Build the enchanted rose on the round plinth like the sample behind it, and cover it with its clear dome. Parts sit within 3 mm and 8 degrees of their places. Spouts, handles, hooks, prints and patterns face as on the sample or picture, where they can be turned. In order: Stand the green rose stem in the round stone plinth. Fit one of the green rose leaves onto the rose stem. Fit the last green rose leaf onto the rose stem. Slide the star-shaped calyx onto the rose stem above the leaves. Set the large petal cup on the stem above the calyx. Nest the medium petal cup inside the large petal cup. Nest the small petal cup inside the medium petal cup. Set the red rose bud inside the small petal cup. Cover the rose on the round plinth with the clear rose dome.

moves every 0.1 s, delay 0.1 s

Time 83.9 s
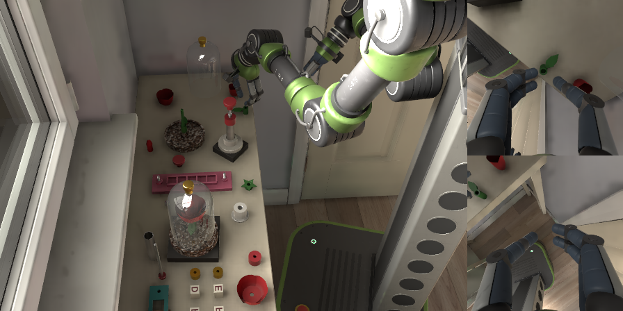C548 R552741553462590523553500585022t500480645i512519647m488519647e595680470 L506748535500600500435500576024t500521646i512480647m488480647e548683442

L501503499
L501507499
L501513499
L501516499
L501518499
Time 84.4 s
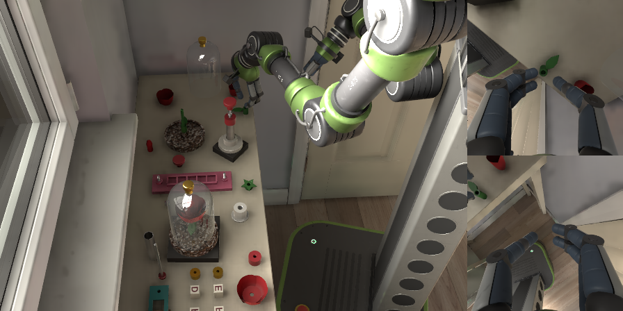C548 R552741553462590523553500585022t500480645i512519647m488519647e595680470 L506751535500600500434500576024t500521646i512480647m488480647e548683442

L501517499
L501515499
L501512499500500501500
hold
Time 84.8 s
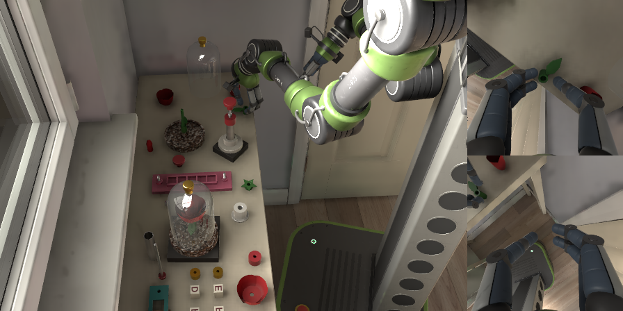C548 R552741553462590523553500585022t500480645i512519647m488519647e595680470 L506757535501600500434500576024t500521646i512480647m488480647e548682443

L501503499
hold
Lt500496500i500504500m500505500
Lt500495500i500505500m500506500
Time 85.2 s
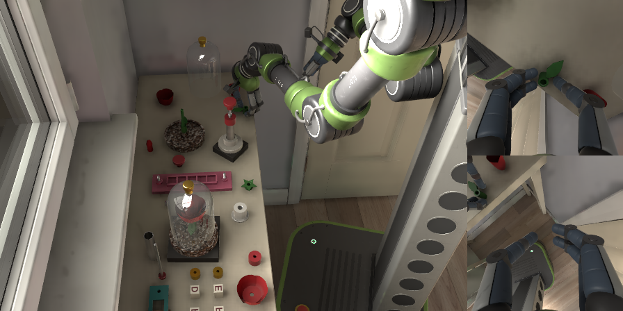C548 R552741553462590523553500585022t500480645i512519647m488519647e595680470 L506759535500600500435500576023t500521646i512480647m488480647e548682443

Lt500495500i500505500
Lt500495500i500505500m500506500
Lt500495500i500505500m500506500
Lt500495500i500505500m500506500
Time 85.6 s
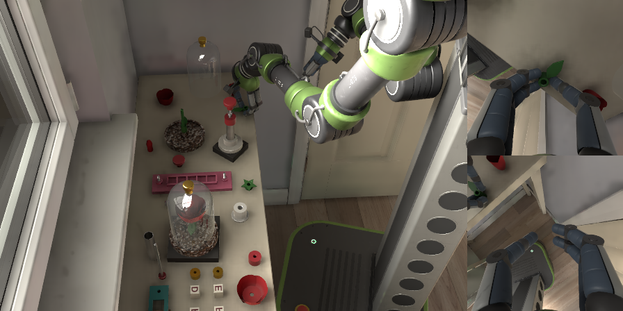C548 R552741553462590523553500585022t500480645i512519647m488519647e595680470 L506759535500600500435500576011t500515646i512486647m488487647e548682443

Lt500499500i500505500m500506500
Lt500497499i500502499m500503499
Lt500494497i500504498m500504497
Lt500490495i500505497m500505496
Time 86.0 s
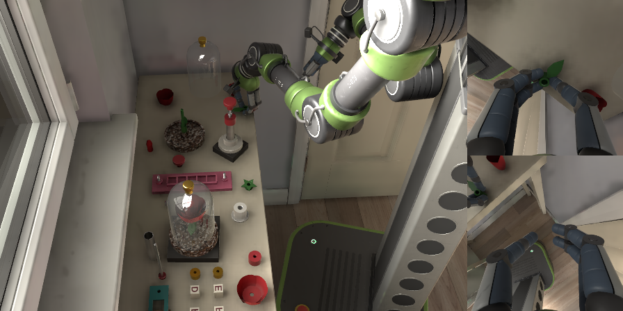C548 R552741553462590523553500585022t500480645i512519647m488519647e595680470 L506759535500600500435500576007t500514646i512489647m488490647e548682443

L500499499i500506497m500506497
L500494499i500507497
L499488499500499500500
L496480497500494500500t500493498
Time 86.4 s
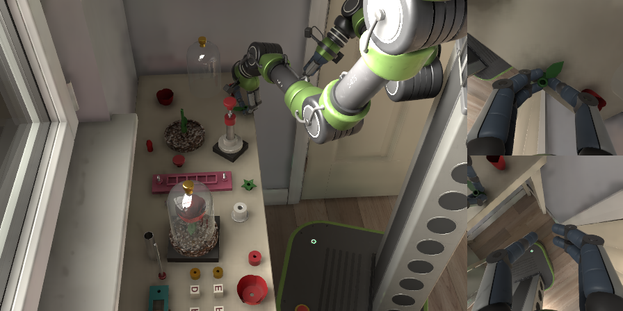C548 R552741553462590523553500585022t500480645i512519647m488519647e595680470 L506758535500600500434500576005t500511644i512488646m488491646e548682443

L490475494500489500500
L484474492500483500500
L480476490500480500500
L479479489500478500500
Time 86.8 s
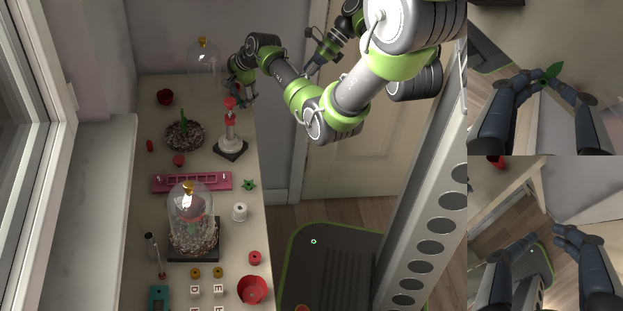C548 R552741553462590523553500585022t500480645i512519647m488519647e595680470 L502750533500600500425500566005t500511645i512488646m488491646e548682442

L479482489500477500500
L480484489500477500500
L480485489500477500500
L481485489500477500500
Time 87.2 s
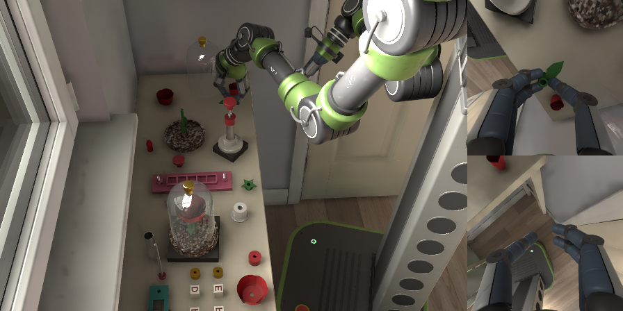C548 R552741553462590523553500585022t500480645i512519647m488519647e595680470 L495744530500600500410500544005t500511645i512488646m488491646e546682443

L482486489499477501500
L483487489499477501500
L484488489499478500500
L484487490500478500500
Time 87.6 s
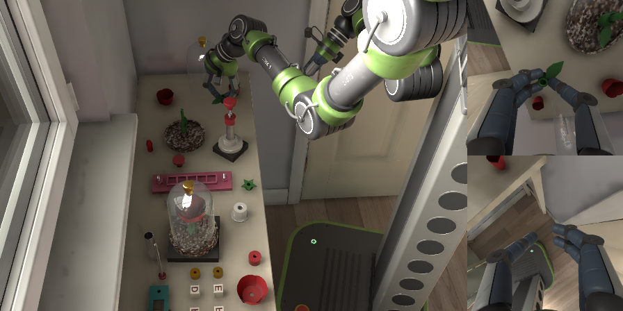C548 R552741553462590523553500585022t500480645i512519647m488519647e595680470 L488740526500600500402500518005t500511645i512488646m488491646e543680445

L484487490500478500500
L483487489500477500500
L483487488500477500500
L483487488500477500500
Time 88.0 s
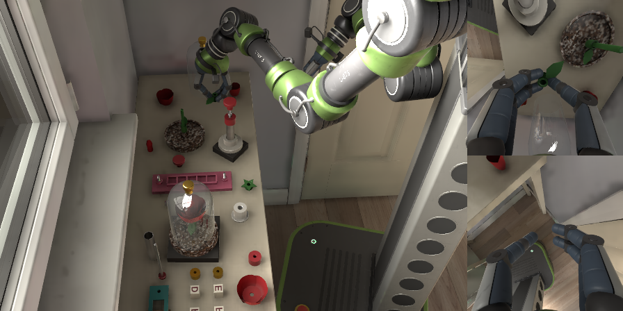C548 R552741553462590523553500585022t500480645i512519647m488519647e595680470 L482736523500600500400500492005t500511645i512488646m488491646e541679448

L484488487499478500500
L482487487499478500500
L482487486499478500500
L482487486500479501500
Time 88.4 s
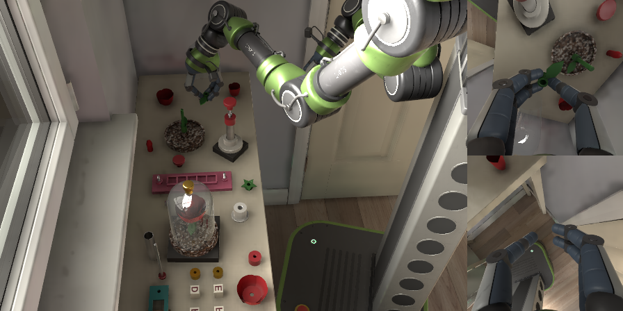C548 R552741553462590523553500585022t500480645i512519647m488519647e595680470 L476732519500600500406500466005t500511645i512488646m488491646e537676450

L483489486500481500500
L487492488500486500500
L490495491500490500500
hold
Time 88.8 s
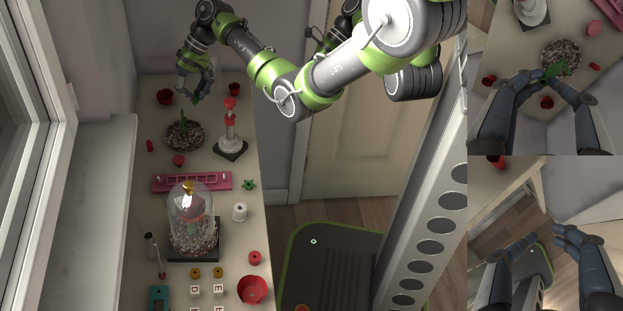C548 R552741553462590523553500585022t500480645i512519647m488519647e595680470 L471728515500600500415500447005t500511645i512488646m488491646e533674452

L498499497
hold
hold
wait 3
Li500508496
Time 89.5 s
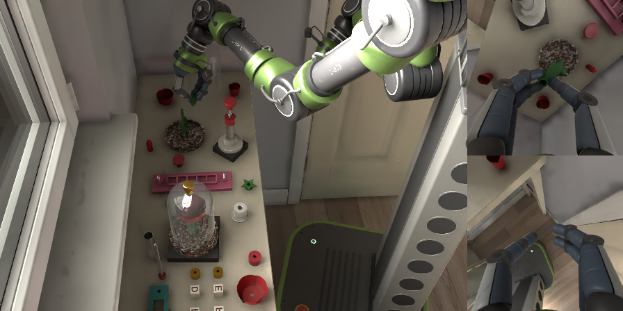C548 R552741553462590523553500585022t500480645i512519647m488519647e595680470 L469728514500600500417500445005t500511645i512488646m488491646e532674452

hold
hold
L497499496
L492499492500499500500
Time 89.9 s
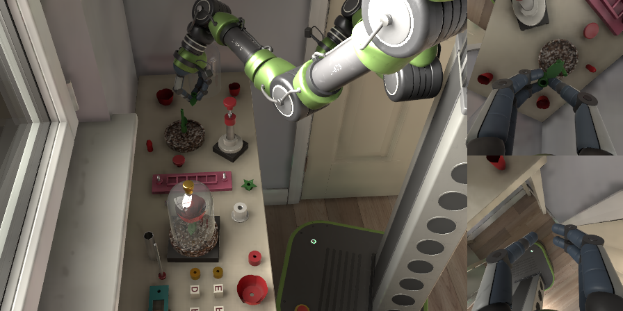C548 R552741553462590523553500585022t500480645i512519647m488519647e595680470 L469728514500600500417500445005t500512645i512489646m488491646e532674452

L484498487500498500500
L479499483500497500500
L480501484
L485503488500498500500
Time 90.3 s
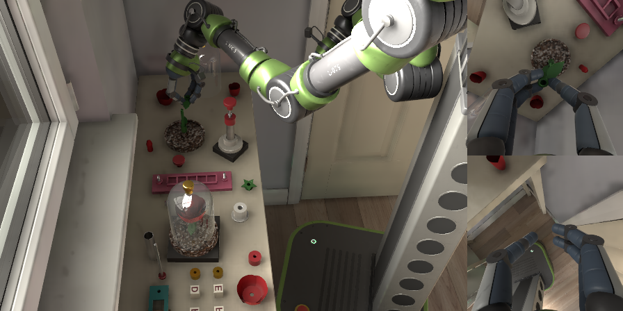C548 R552741553462590523553500585022t500480645i512519647m488519647e595680470 L464728510500600500418500443005t500512645i512489646m488491646e530673451

hold
L497501497
hold
hold
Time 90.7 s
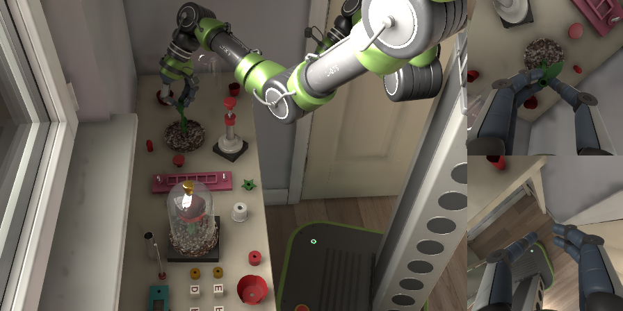C548 R552741553462590523553500585022t500480645i512519647m488519647e595680470 L461729508500600500419500442005t500512645i512489646m488491646e528673450

L501499499
hold
L501500499
L501501499
L501503499
L501503500
L501504500
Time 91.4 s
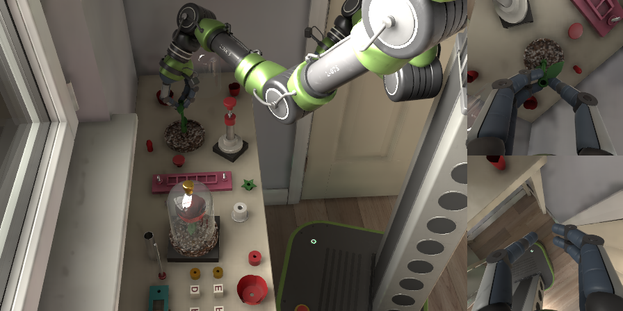C548 R552741553462590523553500585022t500480645i512519647m488519647e595680470 L461730508500600500419500442005t500512645i512489646m488491646e528673450

L501503500
L501503499
L501504499
L501506499
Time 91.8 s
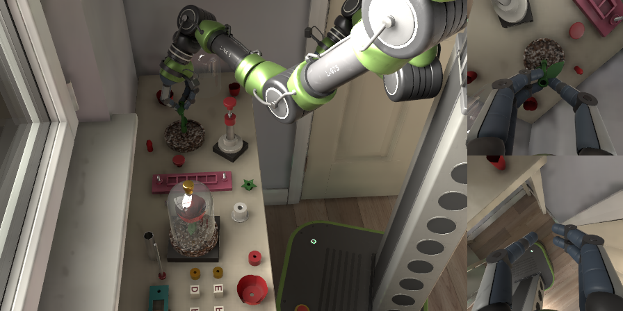C548 R552741553462590523553500585022t500480645i512519647m488519647e595680470 L461731508500600500419500442005t500512645i512489646m488491646e528673450

L500507499
L500507499
L500506499
L501506499
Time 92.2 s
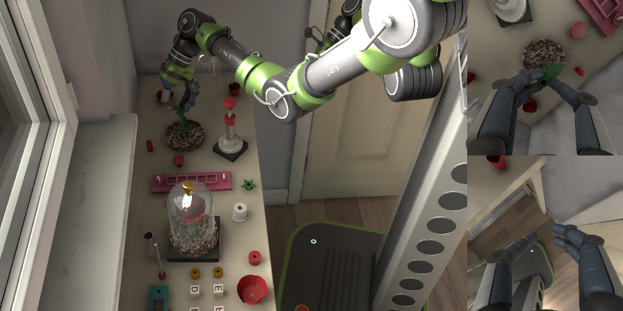C548 R552741553462590523553500585022t500480645i512519647m488519647e595680470 L461733508500600500419500442005t500512645i512489646m488491646e528673450

L501506499
L501507499
L501507499
L501506500
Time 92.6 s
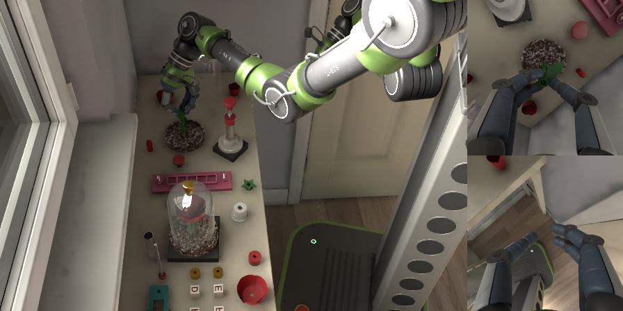C548 R552741553462590523553500585022t500480645i512519647m488519647e595680470 L461736508500600500419500442005t500512645i512489646m488491646e528673450

L501506500
L501506499
L501507499
L501506499
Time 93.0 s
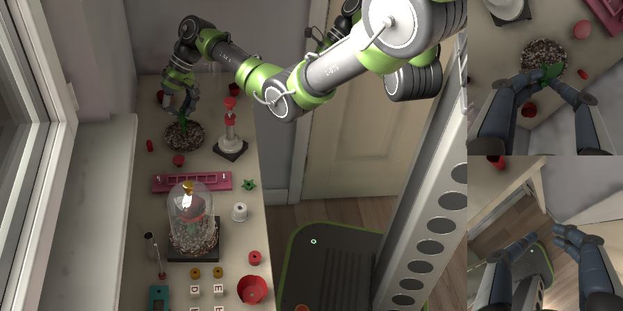C548 R552741553462590523553500585022t500480645i512519647m488519647e595680470 L461738508500600500419500442005t500512645i512489646m488491646e528673451

L501507499
L501506499
L501507499
L500506499
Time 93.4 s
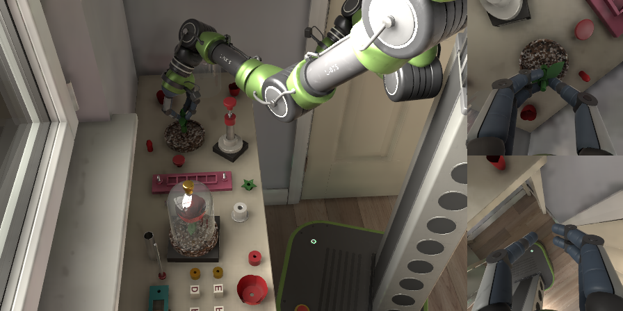C548 R552741553462590523553500585022t500480645i512519647m488519647e595680470 L461741508500600500419500442005t500512645i512489646m488491646e528672451

L501507499
L501506499
L501506499i500507498m500505499
L501506499
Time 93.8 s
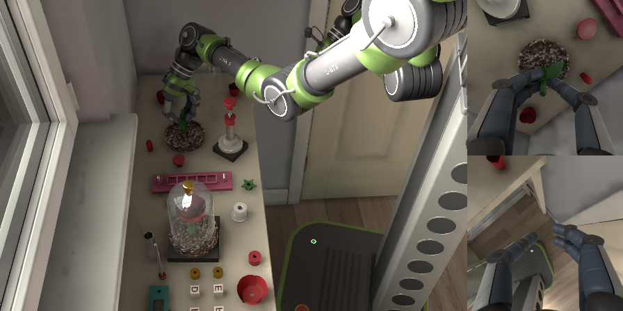C548 R552741553462590523553500585022t500480645i512519647m488519647e595680470 L461743508500600500419500442005t500512645i512489646m488491646e528672451

L500506499
L500505500
hold
hold
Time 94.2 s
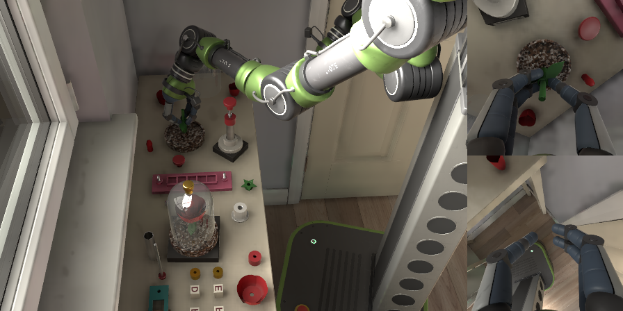C548 R552741553462590523553500585022t500480645i512519647m488519647e595680470 L461745508500600500419500442005t500511645i512489646m488491647e527672452

hold
hold
Lt500496499i500504499m500503499
Lt500501500i500501500m500501500
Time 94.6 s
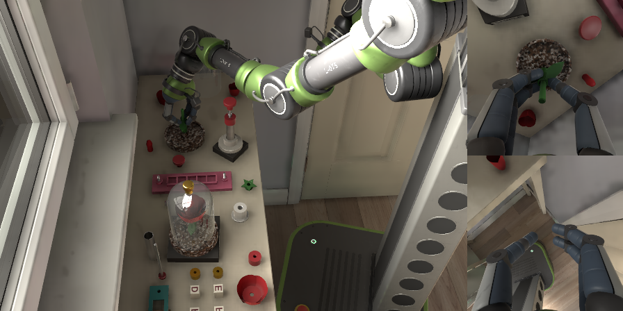C548 R552741553462590523553500585022t500480645i512519647m488519647e595680470 L461746508500600500419500442005t500511645i512489646m488491647e527672452

Lt500501500i500499500m500498500
Lt500502500i500497500m500497500
Lt500503500i500496500m500495500
Lt500505500i500494500m500492500
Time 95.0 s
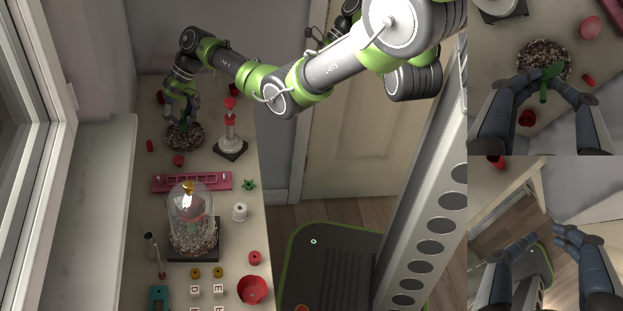C548 R552741553462590523553500585022t500480645i512519647m488519647e595680470 L461746508500600500419500442008t500514645i512487647m488489647e527672452

hold
L501499499i500498500m500496500
Lm500499500
hold
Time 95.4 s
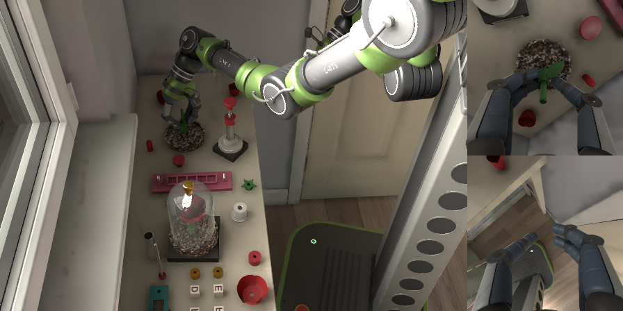C548 R552741553462590523553500585022t500480645i512519647m488519647e595680470 L461746508500600500419500442019t500518645i512482647m488482647e527672452

L501496499
L501490499
L501481499
L501470499
L502463496t500508500i500492500m500492500
